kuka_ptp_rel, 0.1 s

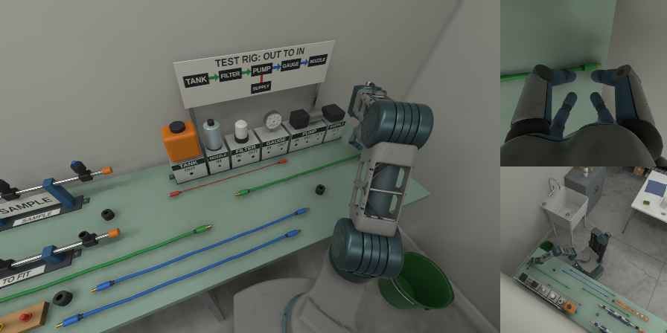R joints 40 -25 29 86 32 44 75, 621 -370 66, 14 -43 -89, -47 -82 32, 44, tips 0 -31 157, 31 0 158, 0 32 157, -32 0 157. Torso joints 502. Base. Head -4 47. Camera 20 158 634, 68 -5 -73, -7 -100 0

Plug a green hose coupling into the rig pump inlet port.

PTP_REL {A1 -0.40, A2 -0.30, A3 0.48, A4 0.59, A5 1.30, A6 -2.33, A7 0.42}
GRIP(44.8)
SET_thumb({thumb_x 0.0, thumb_y -1.0, thumb_z 0.0})
